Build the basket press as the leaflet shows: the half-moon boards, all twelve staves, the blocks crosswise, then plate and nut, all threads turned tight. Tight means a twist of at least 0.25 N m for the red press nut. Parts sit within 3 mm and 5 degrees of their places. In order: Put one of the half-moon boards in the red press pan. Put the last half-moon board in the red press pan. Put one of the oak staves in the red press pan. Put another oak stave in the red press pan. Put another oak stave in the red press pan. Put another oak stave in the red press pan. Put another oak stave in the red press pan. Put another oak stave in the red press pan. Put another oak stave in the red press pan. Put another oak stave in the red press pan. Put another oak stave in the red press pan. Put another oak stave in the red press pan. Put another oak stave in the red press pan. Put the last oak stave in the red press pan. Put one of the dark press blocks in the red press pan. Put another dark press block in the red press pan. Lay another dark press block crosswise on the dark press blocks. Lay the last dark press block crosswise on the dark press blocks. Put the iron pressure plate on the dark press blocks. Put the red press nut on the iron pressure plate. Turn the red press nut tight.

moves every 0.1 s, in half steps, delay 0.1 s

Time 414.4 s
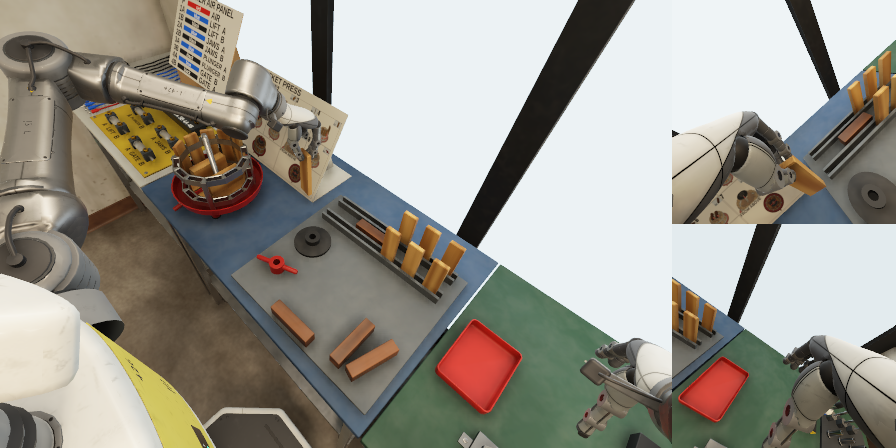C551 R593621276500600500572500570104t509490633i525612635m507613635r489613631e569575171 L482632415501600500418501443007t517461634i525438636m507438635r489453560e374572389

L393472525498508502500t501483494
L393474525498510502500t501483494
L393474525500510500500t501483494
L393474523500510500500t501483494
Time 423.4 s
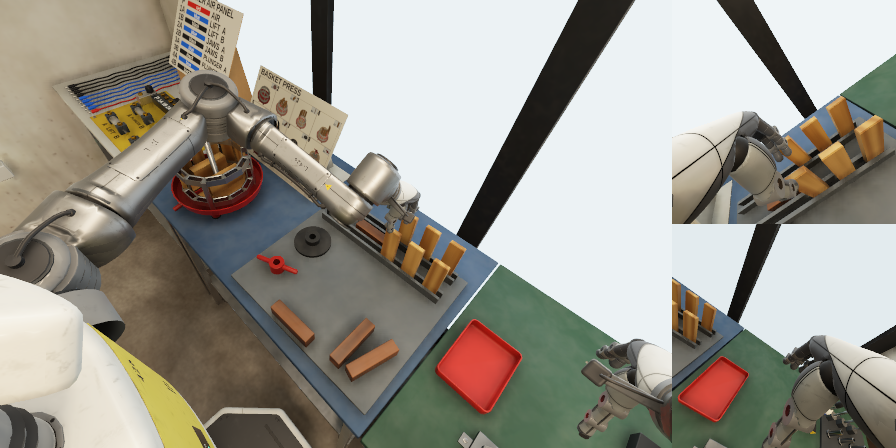C551 R593621276500600500572500570104t509490633i525612635m507613635r489613631e569575171 L542652375500600500429500430035t514475634i526424636m507424635r489457571e441587391

L496498502
hold
hold
L496516498t500497500i500503500m500502500
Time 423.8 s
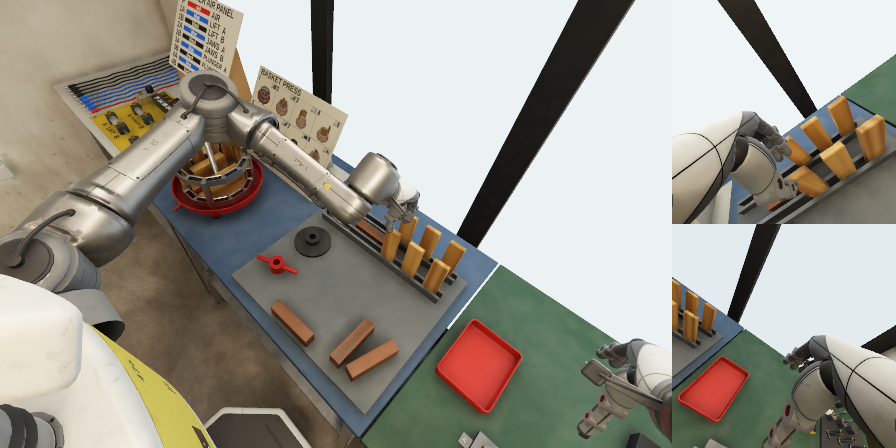C551 R593621276500600500572500570104t509490633i525612635m507613635r489613631e569575171 L542653376500600500429500430035t514475634i526424636m507424635r489457571e441587391

L492534497t501494500i500506500m500505500
L492542497i500506500m500505500
L494536498t501495500i500506500m500505500
L496522500t501496500i500506500m500505500
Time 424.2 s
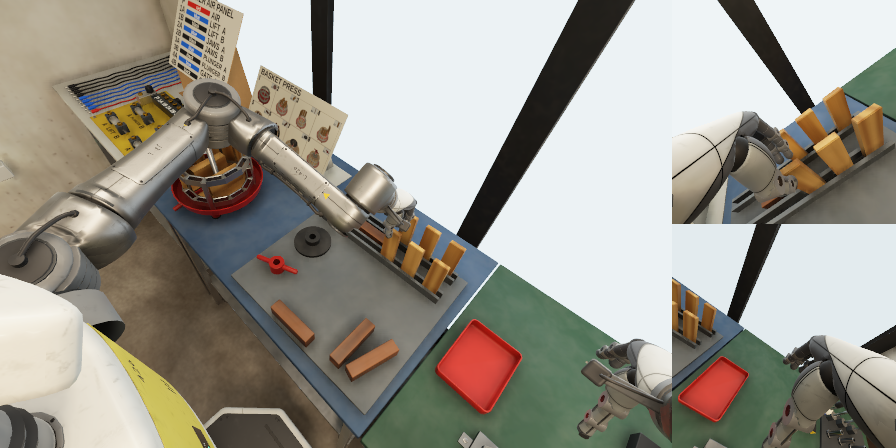C551 R593621276500600500572500570104t509490633i525612635m507613635r489613631e569575171 L542659375500600500429500430024t515469634i526430636m507429635r489457571e441591391

Lt501496500i500506500m500505500
Lt501496500i500507500m500505500
Lt501495500i500507500m500505500
Lt501495500i500507499m500505500
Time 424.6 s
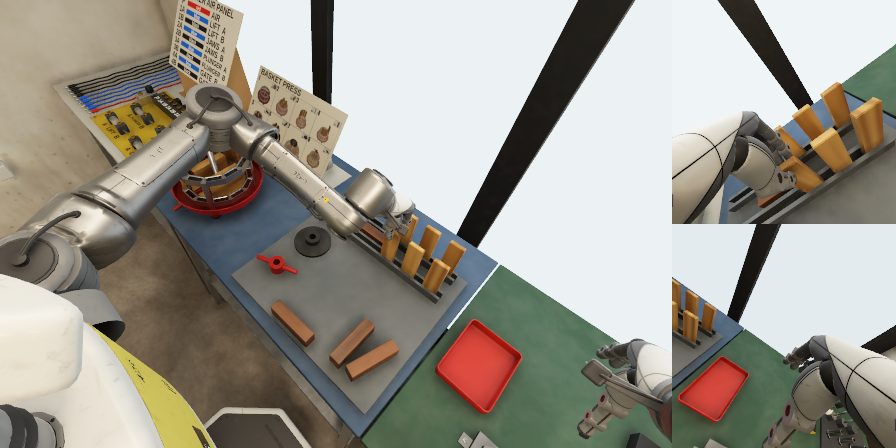C551 R593621276500600500572500570104t509490633i525612635m507613635r489613631e569575171 L541662375500600500429500430012t516465634i526438636m507435636r489457571e441593391

L498498500t500500499i500502499m500506500
Lm500506500
Lt501493499i499505499m500501499
Lt502485496i499507498m499502497r500500498
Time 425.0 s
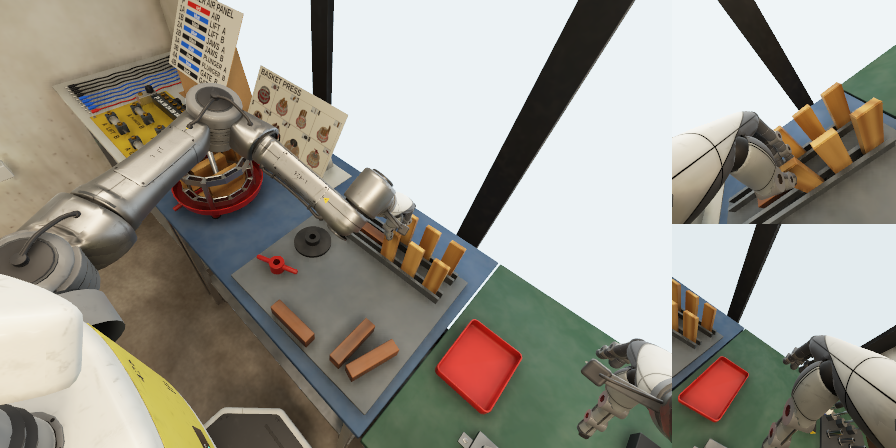C551 R593621276500600500572500570104t509490633i525612635m507613635r489613631e569575171 L542661375500600500429500430010t516466634i526440636m507440636r489457571e441593391

Lt502479494i498510497m499505496r500500497
L496494500t502480493i497511496m499508496r500500497
L496472500t502481494r500500497e502478498
L494444500t502481494r500500497
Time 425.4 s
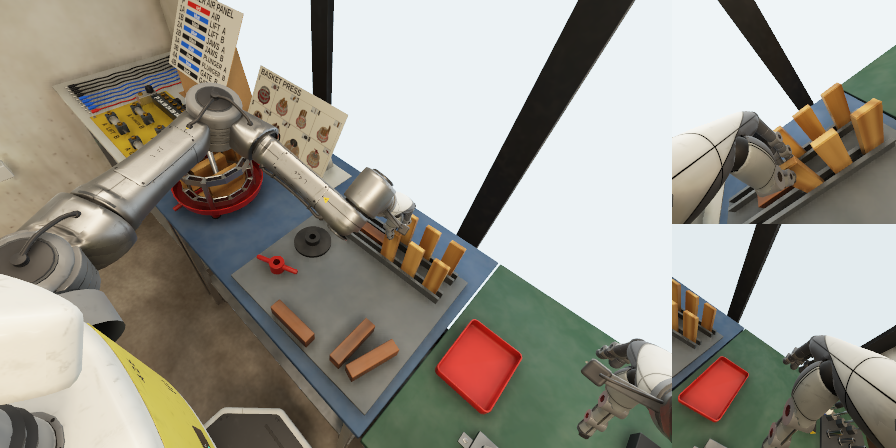C551 R593621276500600500572500570104t509490633i525612635m507613635r489613631e569575171 L542661375500600500429500430007t516463634i526440636m507439635r489457568e441593391

L486420503t502481494r500500497
L470412508500498500500t502481494r500499497
L441428520t502481494r500499497
L414452529t502481494r500499497e419462517
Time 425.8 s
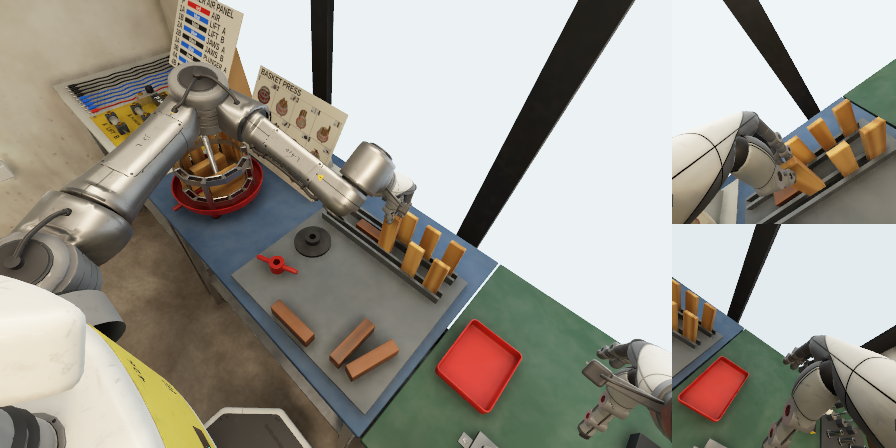C551 R594621276500600500572500570104t509490633i525612635m507613635r489613631e569576171 L539647376500600500429500429007t516463635i526440636m507439635r489456564e437584392

L398470536498500500500t501481494
L394478537t501481494r500499498
L394482535t501481494
L396480535500498502500t501481494r500498499
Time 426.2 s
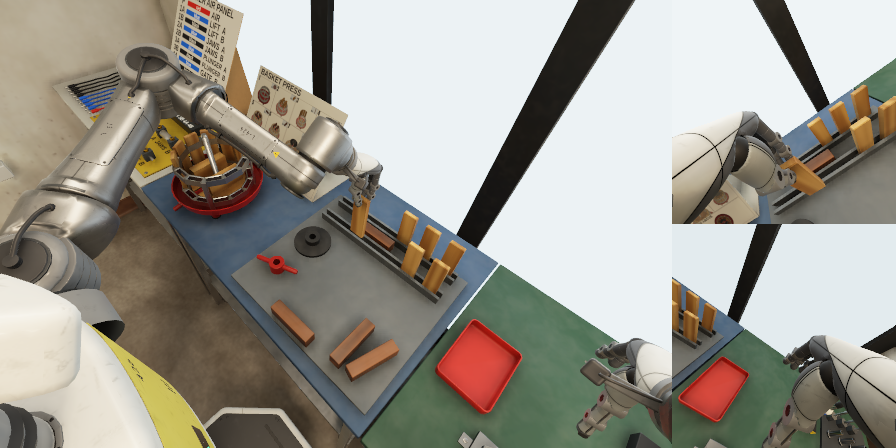C551 R593621276500600500572500570104t509490633i525612635m507613635r489613631e569575171 L517639384501600500430500429007t516463635i526440636m507439635r489455561e417578395

L394480535t501481494e393478493
L394480535t501481494
L394480535t501481494
L394482537t501481494
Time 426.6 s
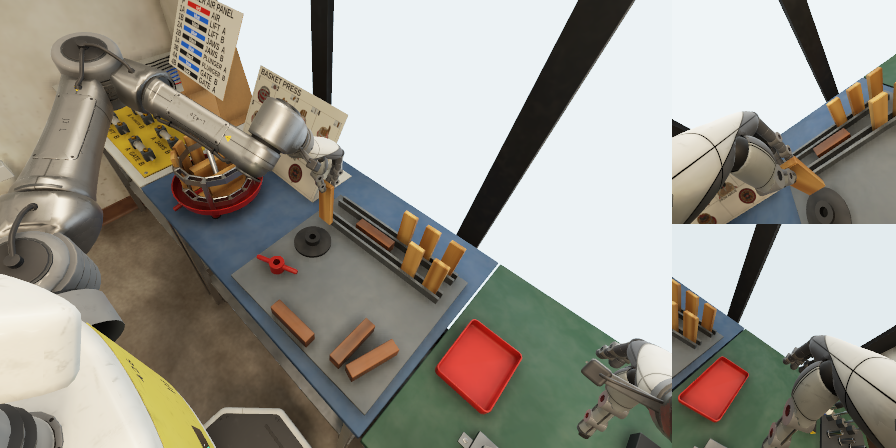C551 R593621276500600500572500570104t509490633i525612635m507613635r489613631e569575171 L496635391500600500430500428007t516463635i526440636m507439635r489453560e393574394

L394480537500498500500t501481494
L396480535t501481494
L396480533t501481494m500507497
L396480535t501481494
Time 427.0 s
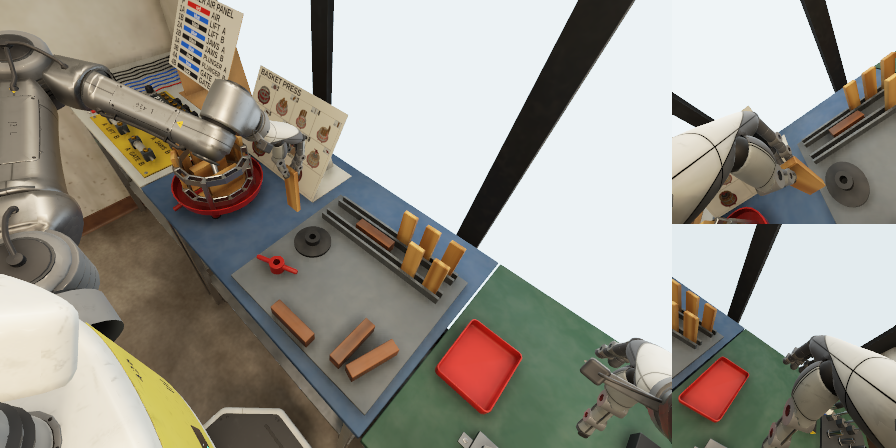C551 R593621276500600500572500570104t509490633i525612635m507613635r489613631e569575171 L474631399501600500431501428007t516463635i526440636m507439635r489453560e369571386

L396480535498498502500t501481493
L396478535t501482493
L398478532t501482493
L398478532t500482493
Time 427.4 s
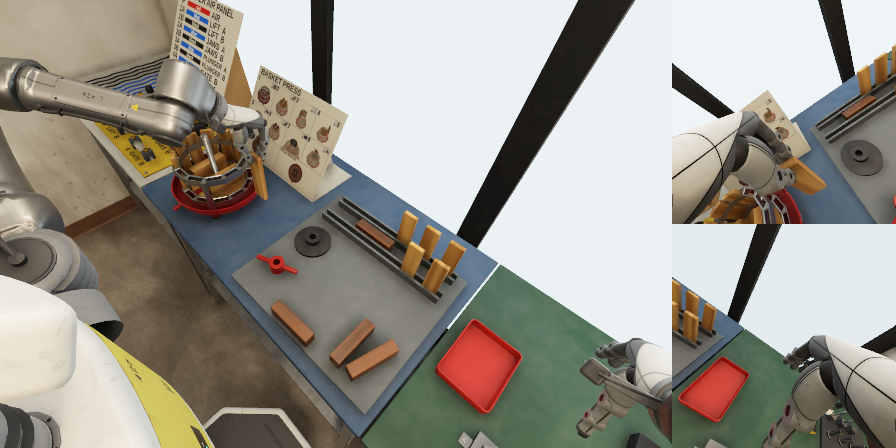C551 R593621276500600500572500570104t509490633i525612635m507613635r489613631e569575171 L452627406500600499431500427007t516463635i526440636m507439635r489453560e348568373

L396480535t500482494
L396480535500498500500t500482494e444502435
L396482535t500482494
L396482533t500482494
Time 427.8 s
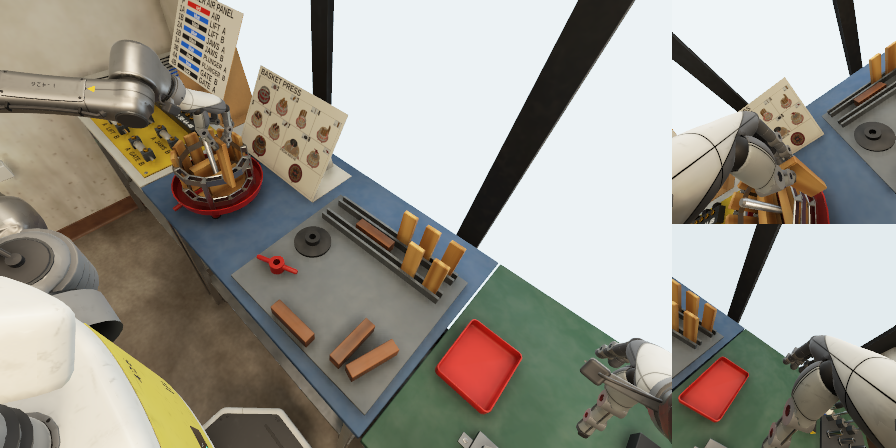C551 R593621276500600500572500570104t509490633i525612635m507613635r489613631e569575171 L431623413501600499432500427007t516463634i526440636m507439635r489453560e334566357

L396484533t500482494
L398484532500498502500t500482494
L398484532t500482494e475508459
L400484532t500482494e480512467
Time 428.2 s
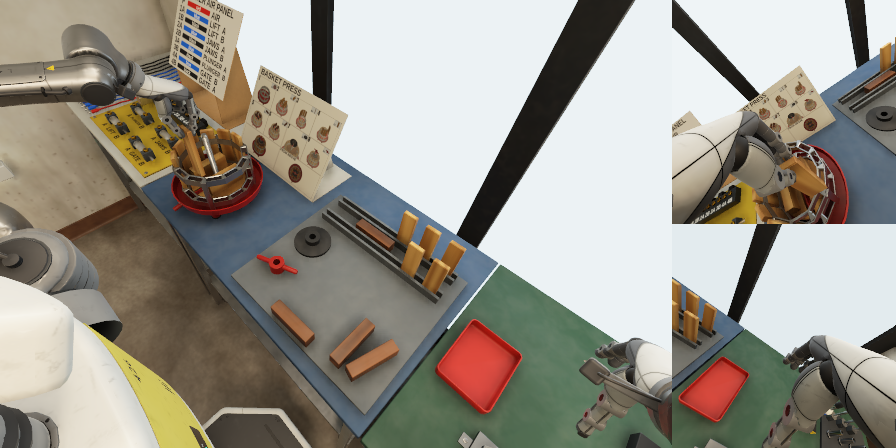C551 R593621276500600500572500570104t509490633i525612635m507613635r489613631e569575171 L412620420501600499432500427007t516463634i526440636m507439635r489453560e326567345

L416486527t500482494
L437490520t500482494
L465494510t500482494
Lt500482494
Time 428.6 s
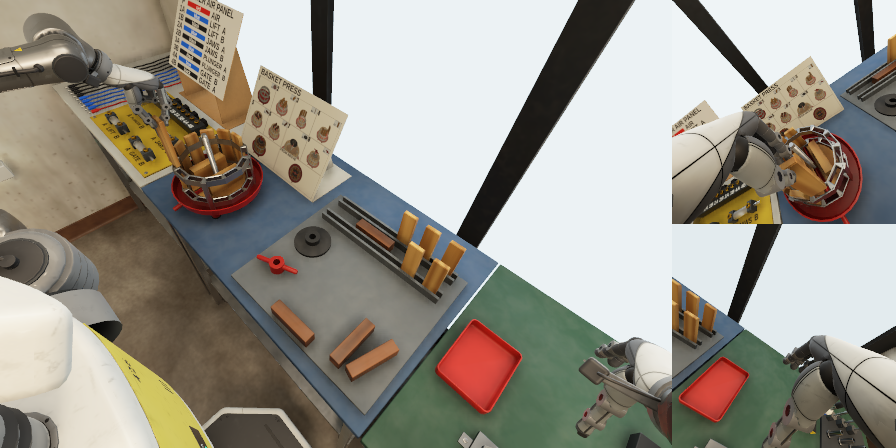C551 R593621276500600500572500570104t509490633i525612635m507613635r489613631e569576172 L393618426501600499432500426007t516463634i526440636m507439635r489453560e322569339

Lt500482494
Lt500482494
Lt500482494
Lt500482494
L500496496t500482494
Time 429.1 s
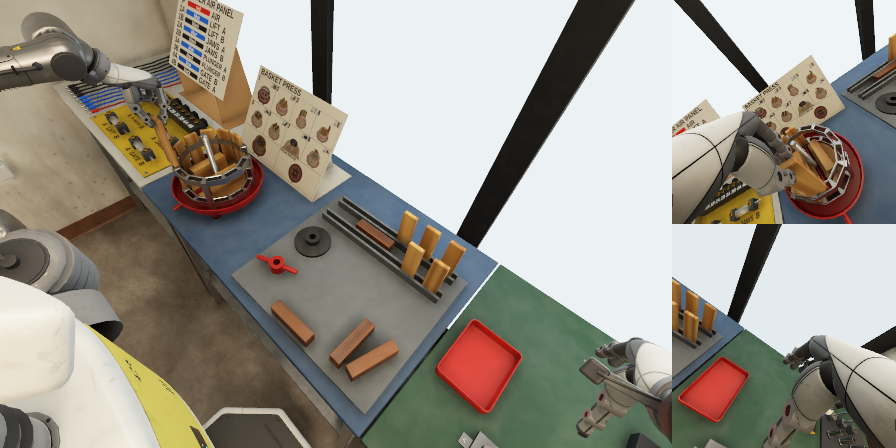C551 R593621276500600500572500570104t509490633i525612635m507613635r489613631e569576172 L392618427500600499432500426007t516463634i526440636m507439635r489453560e322569338

Lt500482494
Lt500482494
Lt500482494
Lt500482494
Lt500482494
L500512498502498498500t500482494
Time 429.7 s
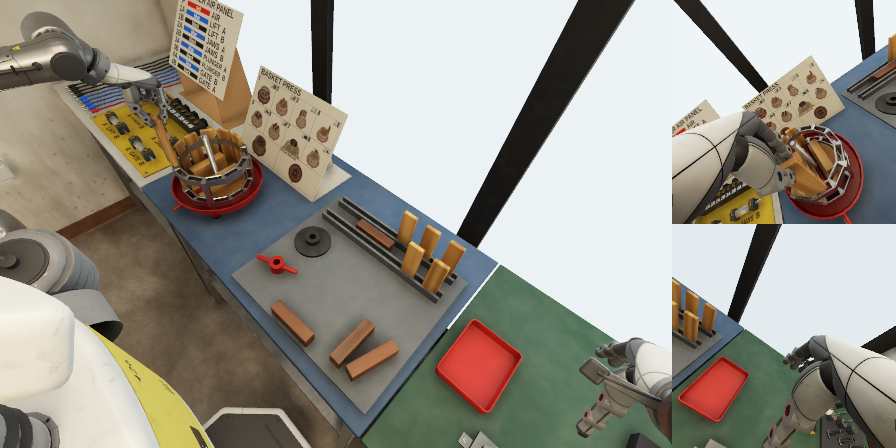C551 R593621276500600500572500570104t509490633i525612635m507613635r489613631e569576172 L392618426500600499433500426007t516463634i526440636m507439635r489453560e322569338

L504536502502498496500t500482494
L504552504502498496500t499482494
L502552502t499482494
L500554498t499482494
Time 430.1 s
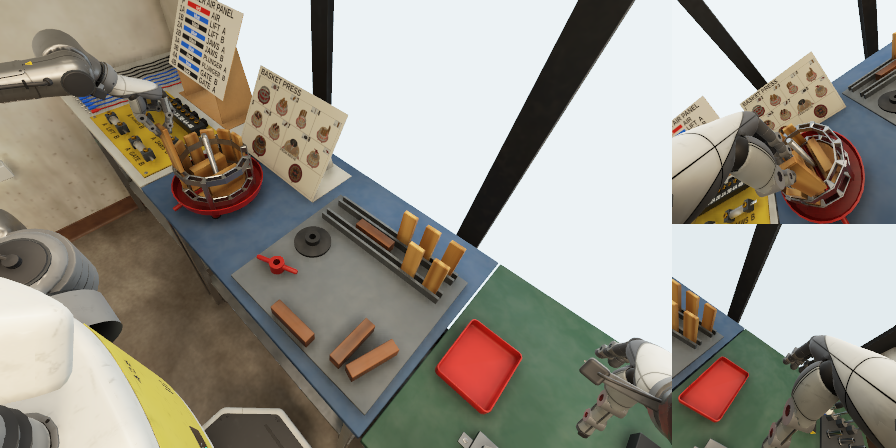C551 R593621276500600500572500570104t509490633i525612635m507613635r489613631e569576172 L393626427502600500434502425007t516463634i526440636m507439635r489453560e322568338

L498564496t499482494e502502508
L498574498t499482494e505504514
L500580498t499482494e509500519
L500574498t499482494e511500523
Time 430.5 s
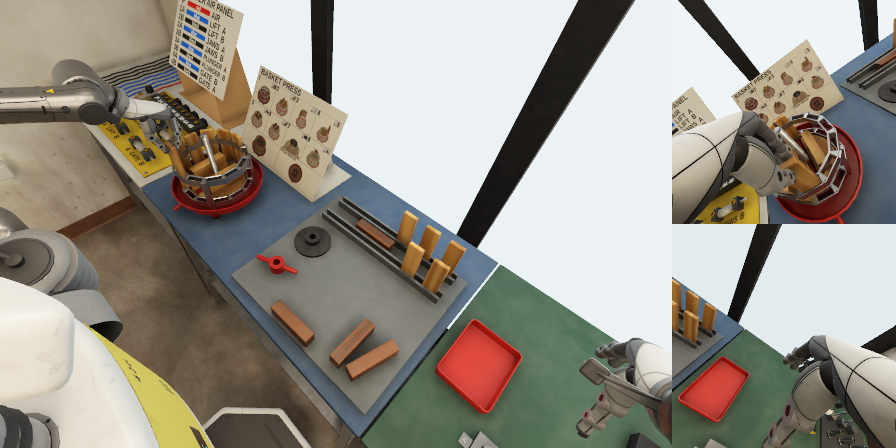C551 R593621276500600500572500570104t509490633i525612635m507613635r489613631e569576172 L393640427503600500434502425007t516463634i526440636m507439635r489453560e323568340

L500558498t499482494
L498544498t499482494
L498536496t499482494
L500524496t499482494
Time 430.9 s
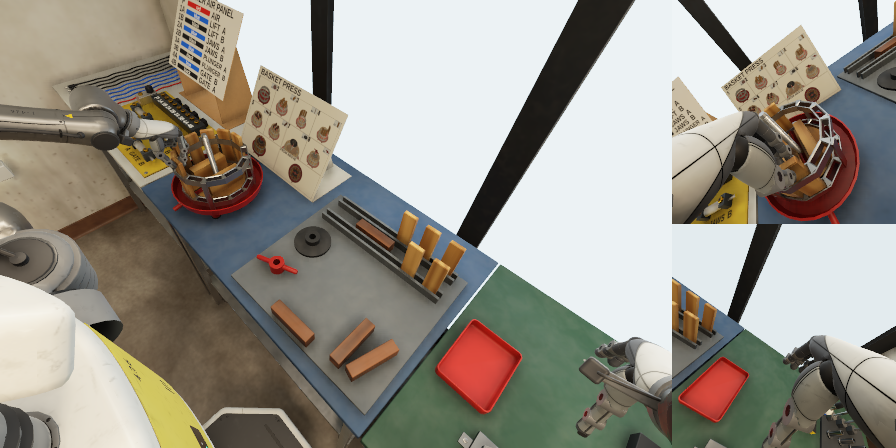C551 R593621276500600500572500570104t509490633i525612635m507613635r489613631e569576172 L394653427503600500434502425007t516463634i526440636m507439635r489453560e325568344

L500510498t499482494
Lt499482494
L498500498t499482494
Lt499482494
Lt499491497i499506498m499504498
L498498498t500501500i500501500m500501500
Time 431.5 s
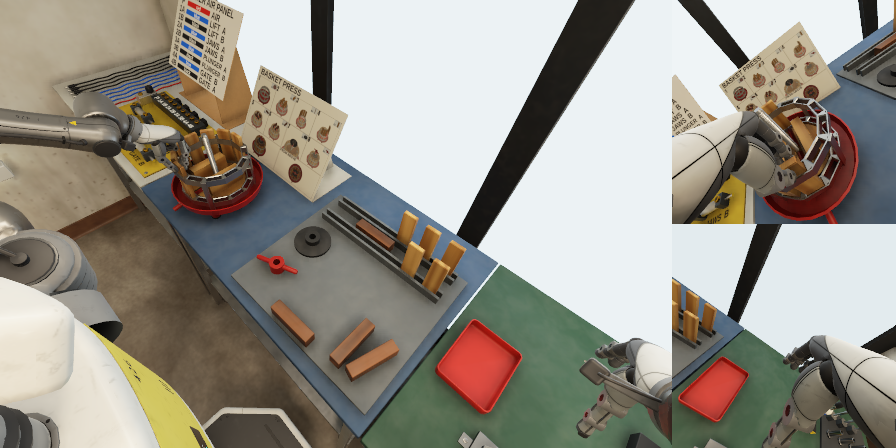C551 R593621276500600500572500570104t509490633i525612635m507613635r489613631e569576172 L394655427503600500434502425007t516463634i526440636m507439635r489453560e326568346

L498496498i500499500m500499500
L498494498
L500482500t500500499i500499500m500498500
L500460498i500499500
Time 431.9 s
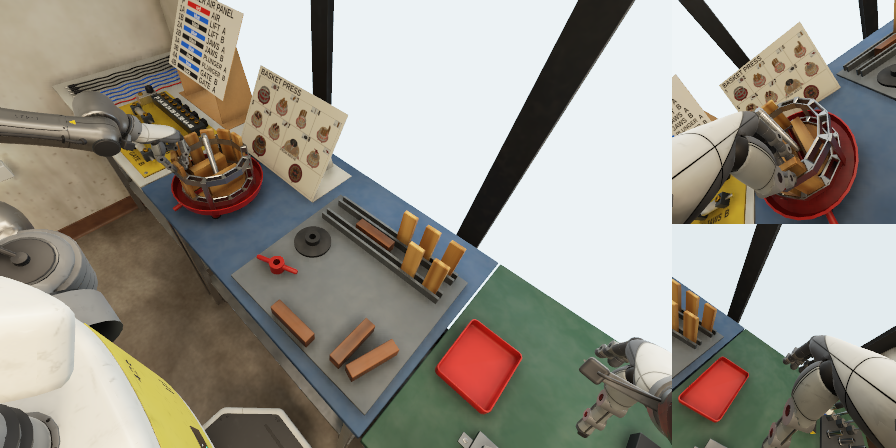C551 R593621276500600500572500570104t509490633i525612635m507613635r489613631e569576172 L393654427503600500434502425011t516465635i526438637m507438636r489453560e325568345

L512442493t499504500i499495500m500495500
L535436488t499507500i499489499m500492499r500502505
L565452482t498509500i500488499m500490500
L591478478t499508500i500490499m500491500r500501506e518508539
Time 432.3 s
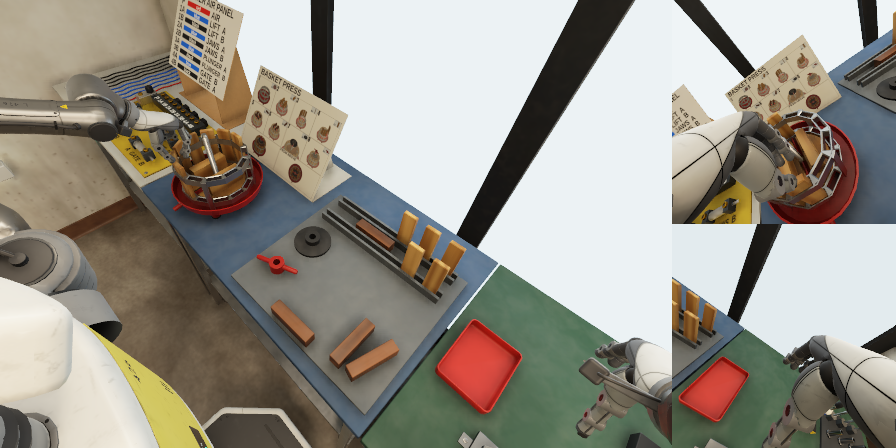C551 R593621276500600500572500570104t509490633i525612635m507613635r489613631e569576172 L397645426503600501434502425020t515469634i525433636m507433635r489454561e324567343

L605498475t499504500r500501506
L609506475t500501500i500498500r500501505
L608508471
L608506471r500501502
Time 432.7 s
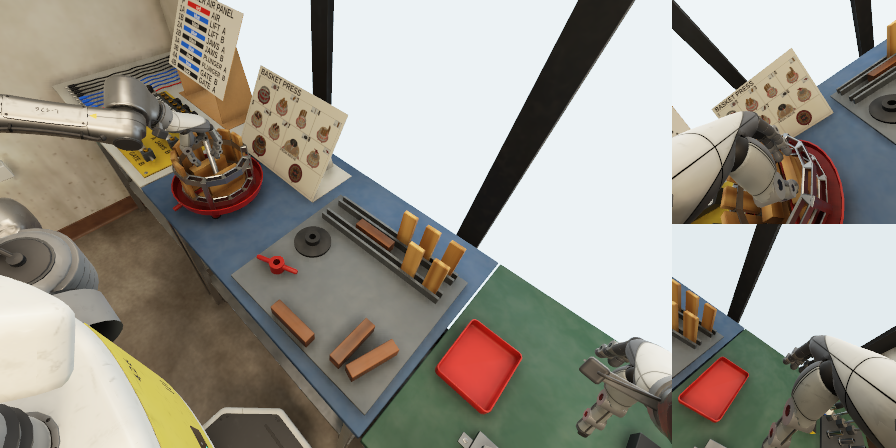C551 R593621276500600500572500570104t509490633i525612635m507613635r489613631e569575172 L420643421502600500434501425036t514475634i526424635m507424635r489456570e330568353

L606504471500502500500
L608506471
L609506473
L609506473
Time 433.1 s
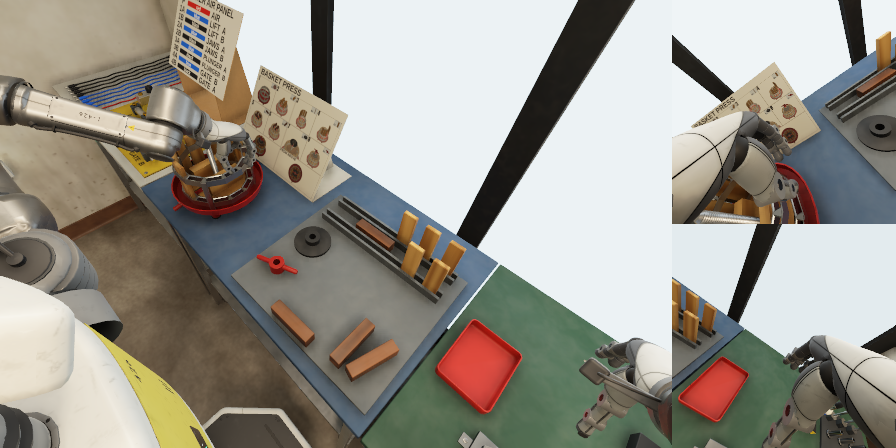C551 R593621276500600500572500569104t509490633i525612635m507613635r489613631e569575171 L443645416501600500433501426036t514475634i526424635m507424635r489457572e342569368

L607506473
L606506471e596508564
L606504471e600506558
L607504473502502500500e603506552
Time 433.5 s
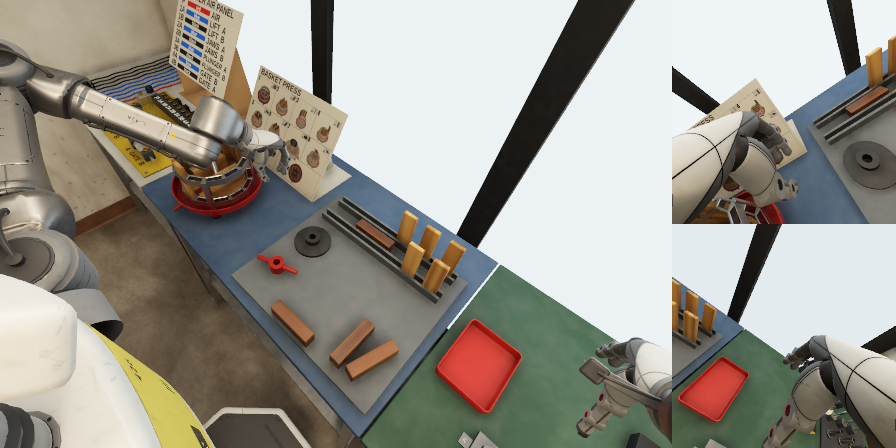C551 R593621276500600500572500569104t509490633i525612635m507613635r489613631e569575171 L463646411501600500433501426036t514475634i526424635m507424635r489457572e359571382

L607506473
L609506473
L606506471
L604506471500502500500
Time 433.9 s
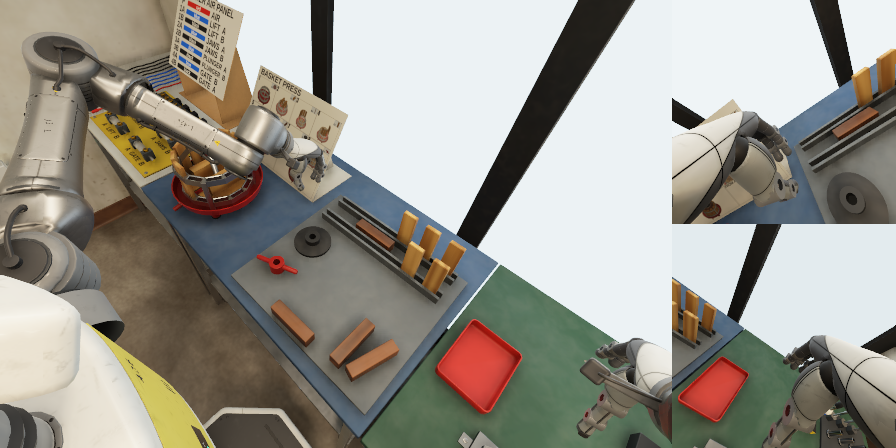C551 R593621276500600500572500569104t509490633i525612635m507613635r489613631e569576171 L486648406501600500433501426036t514475634i526424635m507424635r489457572e382573392

L605504473e613508517
L607504473e617506509
L607506473
L605506473
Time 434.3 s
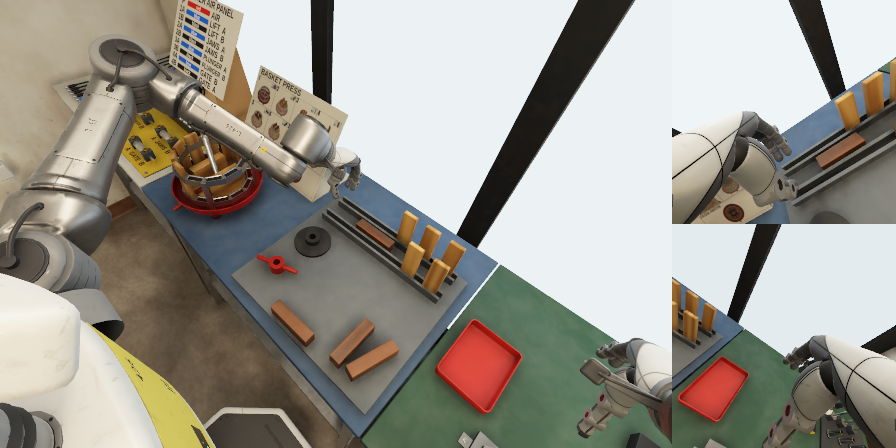C551 R593621276500600500572500569104t509490633i525612635m507613635r489613631e569575171 L512649400500600500432500427035t514475634i526424635m507424635r489457572e405575395

L605504473
L605504473e609516483
L605506473e611514475
L605506475500502500500e606518469
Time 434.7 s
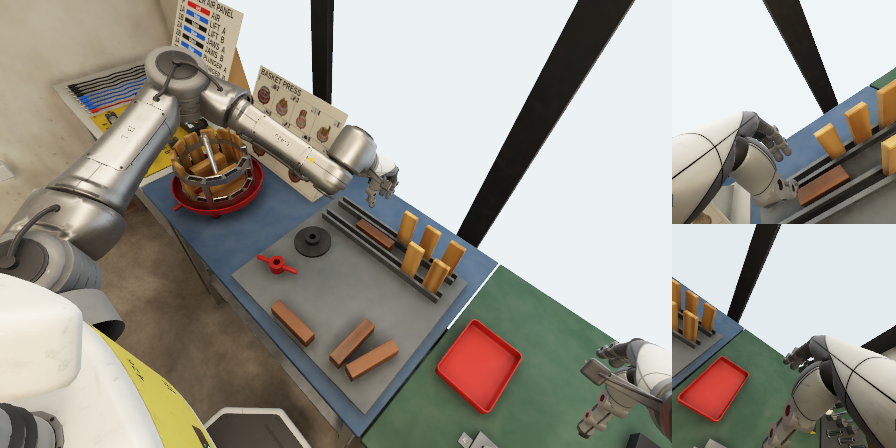C551 R593621276500600500572500569104t509490633i525612635m507613635r489613631e569575171 L535651394500600500432500427035t514475634i526424635m507424635r489457572e428578393

L595504478e596516466
L575502481
L545500489
L516500497
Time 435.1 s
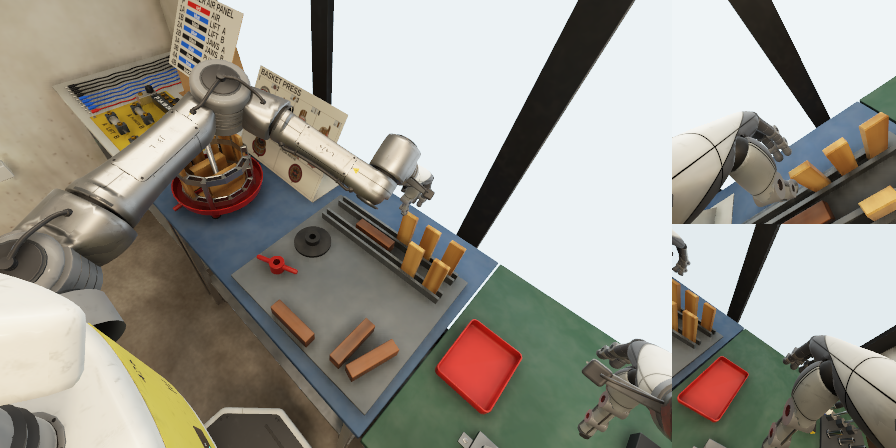C551 R594621276500600500572500569104t509490633i525612635m507613635r489613631e569575171 L554652389499600499431499427035t514475634i526424635m507424635r489457572e448580387

hold
hold
hold
L498498500
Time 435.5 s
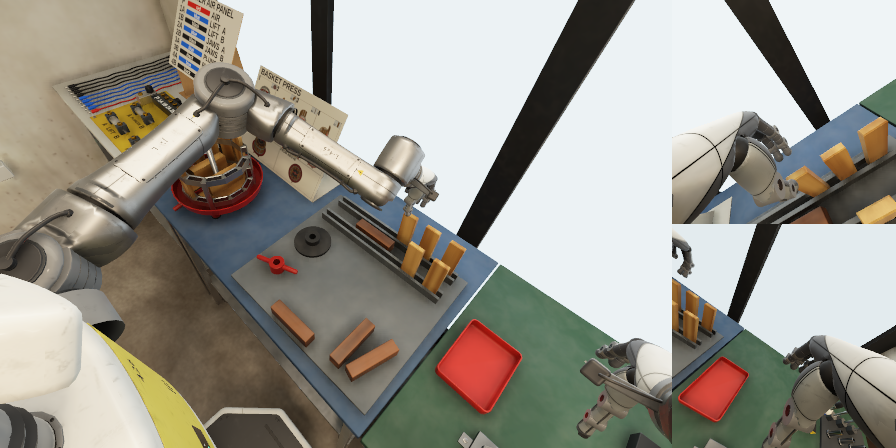C551 R593621276500600500572500570104t509490633i525612635m507613635r489613631e569575171 L555652389500600500431500427035t514475634i526424635m507424635r489457572e450581386

hold
L496498502
hold
hold
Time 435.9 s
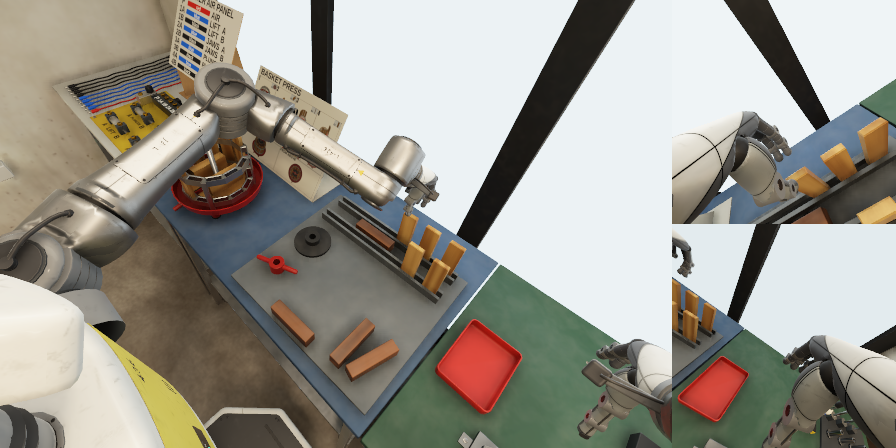C551 R593621276500600500572500569104t509490633i525612635m507613635r489613631e569575171 L555652390500600500431500427035t514475634i526424635m507424635r489457572e450581386

hold
hold
L494516496502502500500t501497500i500504500m499503500
L492534495t501495500i500505500m499505500
L492544495500502500500i500505500m500505500
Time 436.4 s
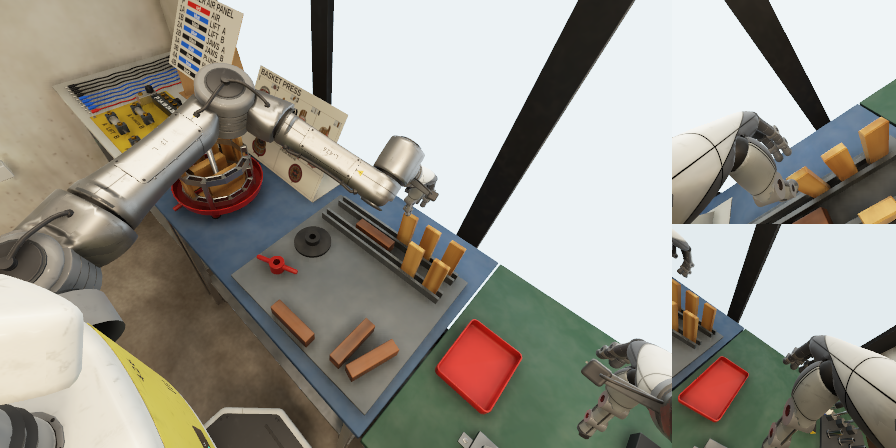C551 R593621276500600500572500570104t509490633i525612635m507613635r489613631e569575171 L555654389500600500431500428034t514474634i526425635m507424635r489457572e450582386

L494538498t501496500i500505500m500505500
L496522500t501497500i500505500m500505500
Lt501497500i500505500m500505500
Lt501497500i500505500m500505500
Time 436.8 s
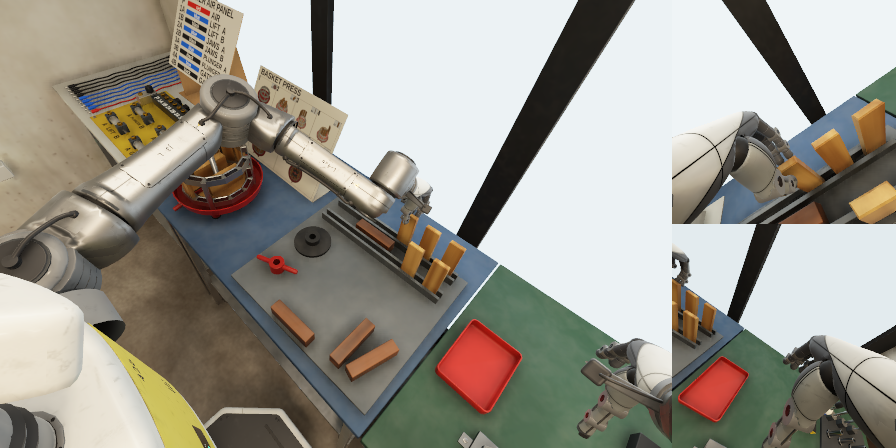C551 R593621276500600500572500570104t509490633i525612635m507613635r489613631e569575171 L554661389500600500430500428022t515469634i526432636m507431635r489457572e450587387

L496498498t501497500i500506500m500505500
Lt501496500i500506500m500505500
Li500506500m500505500
Lt500499500i500506500m500505500
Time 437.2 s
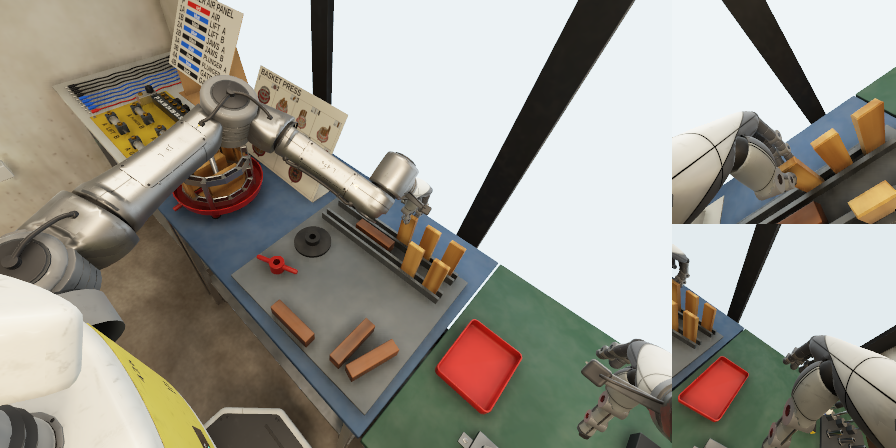C551 R593621276500600500572500570104t509490633i525612635m507613635r489613631e569575171 L554661389500600500430500428011t516465634i526438636m507438635r489457572e450587387

Lt500497499i499503499m500501499
Lt501490497i498504498m500503498r500499498
Lt502483495i498506497m500505497r500500497
Lt502482494i498508496m499507496r500500497
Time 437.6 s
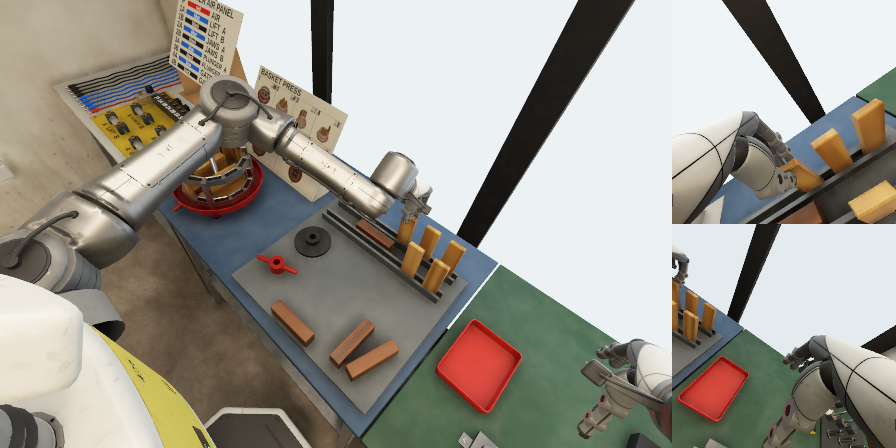C551 R593621276500600500572500570104t509490633i525612635m507613635r489613631e569575171 L554661389500600500430500428009t516465634i526441636m507440635r489457571e450587387

Lt502483494i498509496m499508496r500500497
Lt501483495r500500497
Lt501484495i498510497r500500497
Lt501484495m500507497r500499497
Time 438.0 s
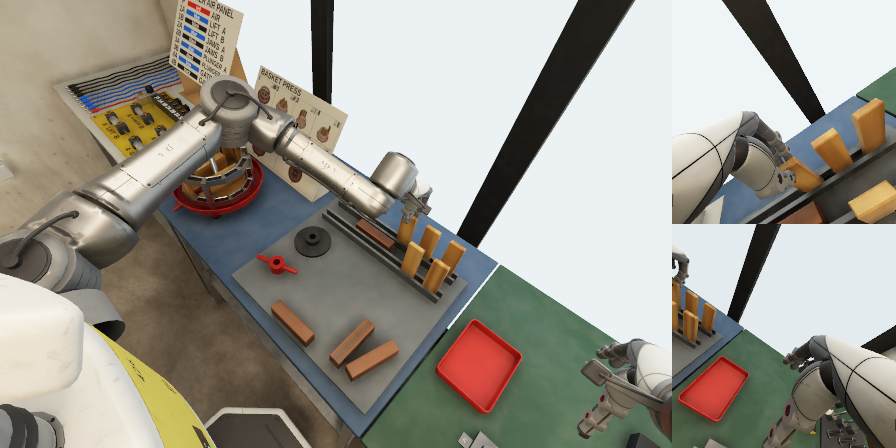C551 R593621276500600500572500570104t509490633i525612635m507613635r489613631e569575171 L554661389500600500430500428007t516463634i525440635m506440635r489456567e450587387

Lt501484495r500499497
Lt501483495r500499497
Lt501483495r500499497
L496484498t501483494
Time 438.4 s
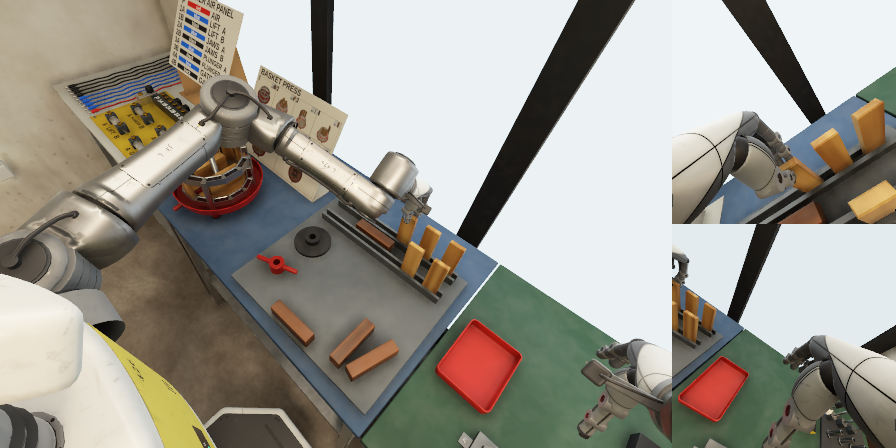C551 R593621276500600500572500570104t509490633i525612635m507613635r489613631e569575171 L554661389500600500430500428007t516464634i525440636m507440635r489456563e450587387

L496456498t501484494r500499498e502472496
L484432503t501484494r500499499e486456501
L464418508500496500500t501484495e468448506
L435428514500492500500t501484495e445454515
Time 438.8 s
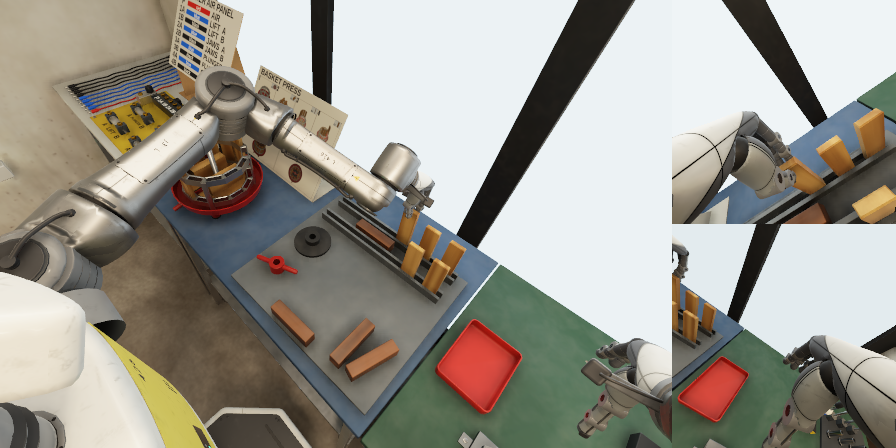C551 R594621276500600500572500570104t509490633i525612635m507613635r489613631e569575171 L554654389500600500430500428007t516463634i525440636m507440635r489454560e448582387

L409450518500490500500t501484495e425464523
L393468523500490500500t501484495e411476526
L387476525498490500500t501484495e407480522
L387478525498488502500t501484495e405480516
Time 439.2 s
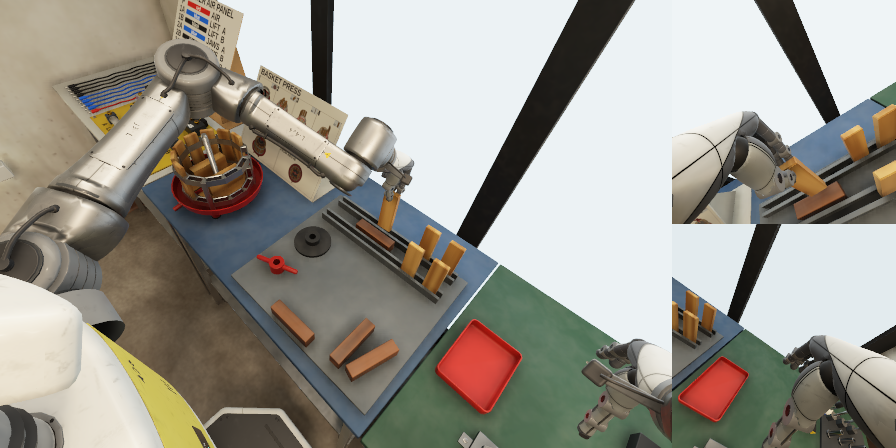C551 R593621276500600500572500570104t509490633i525612635m507613635r489613631e569575171 L537643392501600501435501424007t516463634i525440636m507440635r489454560e433573391

L387478523498488502500t501484494e404480510
L387480523498488502500t500484494e402484506
L387480523500488502500t500484495e402484500
L385480525500488502500t500484495
